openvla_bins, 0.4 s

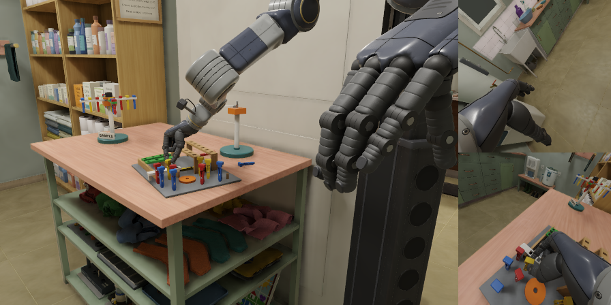R -192 20 1088, -21 98 0, -79 -17 58, 2, tips 15 33 124, 16 58 125, 6 43 71, -10 40 63, -21 39 57. L 135 7 280, 0 96 29, 96 -8 26, 96, tips 15 12 123, 21 -106 124, 4 -106 125, -13 -107 122, -28 -104 102. Base. Camera 1215, 0 -96 -28

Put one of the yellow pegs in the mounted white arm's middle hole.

146 77 158 127 137 127 0 128 128 128 128 128 128 128 128 124 128 129 125 128 129 125 128 128 128 128 128 128 255 128 128 128 128 128 128 128 128 128 128 128 128 128 128 128 128 128 128
